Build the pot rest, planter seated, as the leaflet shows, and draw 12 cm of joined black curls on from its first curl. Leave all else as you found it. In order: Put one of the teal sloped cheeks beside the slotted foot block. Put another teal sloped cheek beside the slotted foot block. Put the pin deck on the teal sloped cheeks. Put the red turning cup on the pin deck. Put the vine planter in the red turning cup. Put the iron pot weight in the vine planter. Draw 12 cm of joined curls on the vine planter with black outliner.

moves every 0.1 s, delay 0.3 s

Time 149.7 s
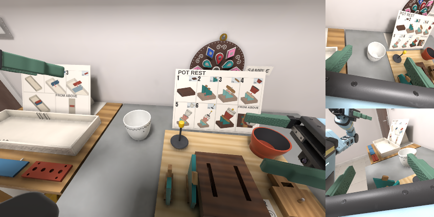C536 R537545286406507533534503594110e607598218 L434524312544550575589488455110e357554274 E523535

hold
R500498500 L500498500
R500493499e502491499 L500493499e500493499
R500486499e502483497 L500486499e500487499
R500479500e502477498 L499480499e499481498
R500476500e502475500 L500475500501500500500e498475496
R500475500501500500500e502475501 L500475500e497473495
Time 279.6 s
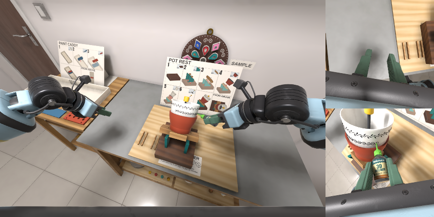C547 R539594318451577541579520558029e630560255 L432603336531585543581500442034e362565258 E500547

R501502502
hold
R501499502
hold
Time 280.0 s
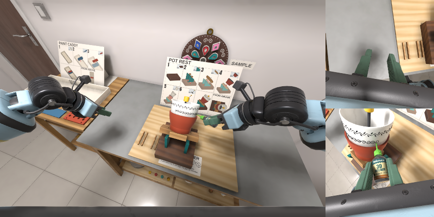C547 R539595318451577540579520558029e631560255 L432603336531585543581500442034e362565258 E500547

R500498501
R500499500501499500509
R503499499502498500500
R504502499503496500500
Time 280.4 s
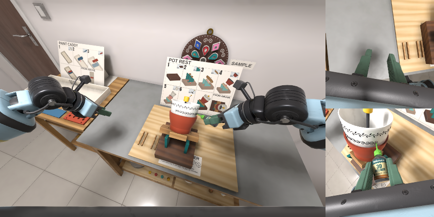C547 R539595319451577540579520558029e631560255 L432603336531585543581500442034e362565258 E500547

R504505501505493500500
R503505502505493500500
hold
R501501500
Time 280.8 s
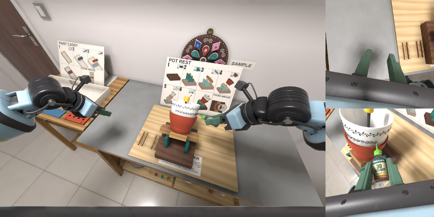C547 R541596319449575541575517564029e632560253 L433603336531585543581500442034e362565258 E500547

hold
R500500500
R500500500500500500507
Re500496501
hold
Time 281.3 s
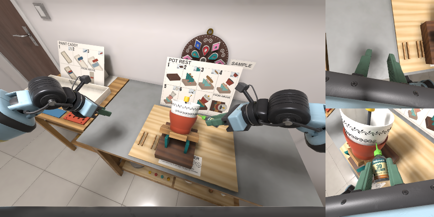C547 R541596319447575541573515566029e632560252 L432603336531585543581500442034e362565258 E500547

hold
R499500500
R497500501
R498500503
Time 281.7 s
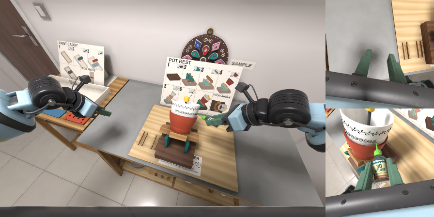C547 R541596319447575541573515566029e633559252 L433603336531585543581500442034e362565258 E500547

R500500503
R501499503
R501499503
R501499502
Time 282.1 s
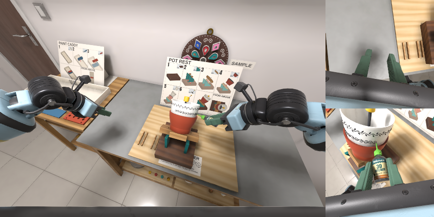C547 R540596320448575541573515566029e632559253 L433603336531585543581500442034e362565258 E500547

R501500502
R501500503
R501501503
R501502502
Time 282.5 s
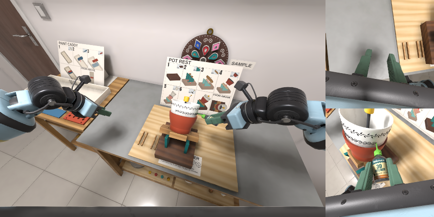C547 R541596321447575541573515566029e632559253 L432603336531585543581500442034e362565258 E500547

R500503501
R500503501
R500503500
R499503499
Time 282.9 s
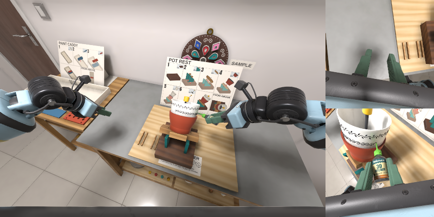C547 R542596322447575541573515566029e632559253 L432603336531585543581500442034e362565258 E500547

R499502499
R498501498
R498501498
R498500498
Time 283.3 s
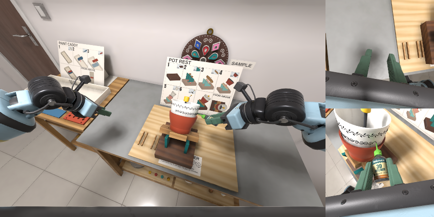C547 R541598321448575541573515566029e632560253 L432603336531585543581500442034e362565258 E500547

R498499498
R499498498
R499498499
R500498500
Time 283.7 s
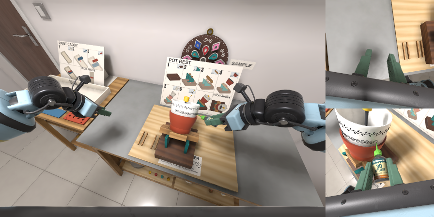C547 R541598320448575541573515566029e632560253 L432603336531585543581500442034e362565258 E500547

R500497501
R500497502
R501499502
R501500502
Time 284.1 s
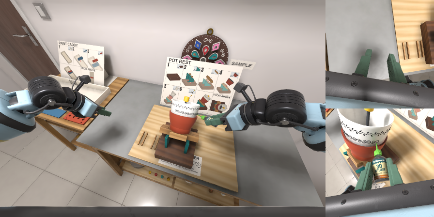C547 R541597320448575541573515566029e632560253 L432603336531585543581500442034e362565258 E500547

R501502502
hold
R499502500
R499502499
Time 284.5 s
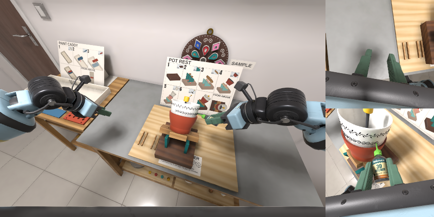C547 R541597321447575541573515566029e632559253 L432603336531585543581500442034e362565258 E500547

R499501499
R500500499500499500509
R503500499502497500500
R505501501504495501500
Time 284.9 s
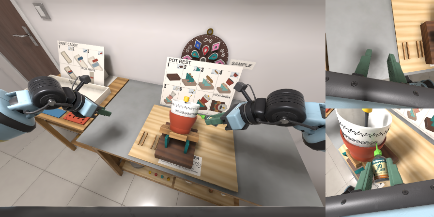C547 R541597321448575541573515566029e632560253 L432603336531585543581500442034e362565258 E500547

R505502504505494501500
R504502505504494500500
R502501503502497500500
hold
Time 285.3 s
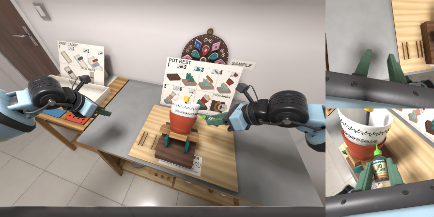C547 R543598321444572541569512572029e633560250 L432602336531585543581500442034e362565258 E500547

hold
R500500500500500500507
hold
hold
R498499501
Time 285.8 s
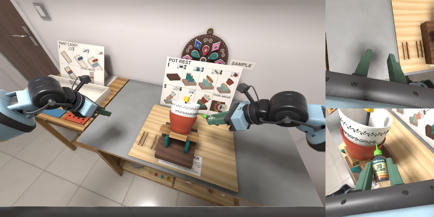C547 R543598322443571541567511574029e633560250 L432603336531585543581500442034e362565258 E500547

R497499501
R498501501
R499502500
R499503500
R499503500
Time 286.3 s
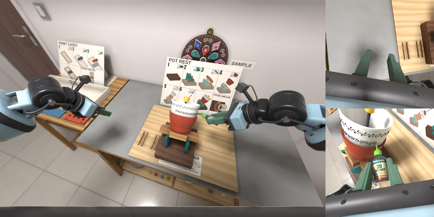C547 R543598322443571541567511574029e633560251 L432603336531585543581500442034e362565258 E500547

R499503501
R499503501
R500502501
R500502502
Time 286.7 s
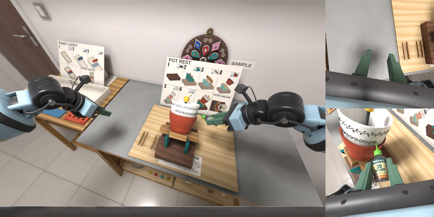C547 R542599322443571541567511574029e633560251 L432603336531585543581500442034e362565258 E500547

R501501503
R501500503
R501499503
R500499502
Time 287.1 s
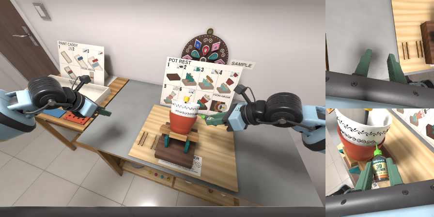C547 R542600323443571541567511574029e632561251 L432603336531585543581500442034e362565258 E500547

R500498502
hold
R500497501
R500497500
